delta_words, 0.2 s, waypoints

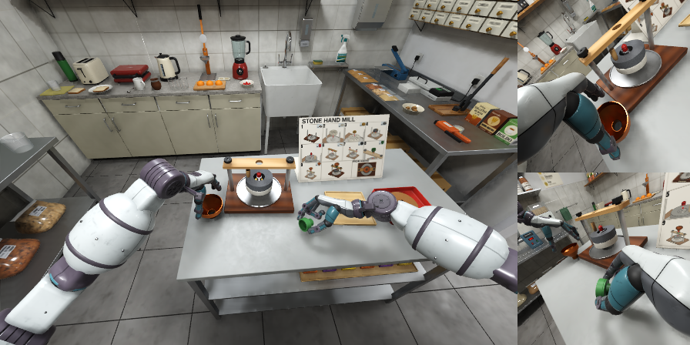R 177 630 384, -69 61 -38, -48 0 88, 23, tips 21 29 153, 22 90 154, 9 55 79. L -193 584 459, 0 100 0, -30 1 -95, 119, tips 22 12 152, 34 -127 155, 9 -128 155. Base. Head 1 44. Camera 689, 0 69 72, 100 0 0

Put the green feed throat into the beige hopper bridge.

R right 1 down 18 tipnear 5 tipleft 9 close 15t502520495i503479495m500500500 L right 0 open 1t500500500i500498500m500500500 B500500500
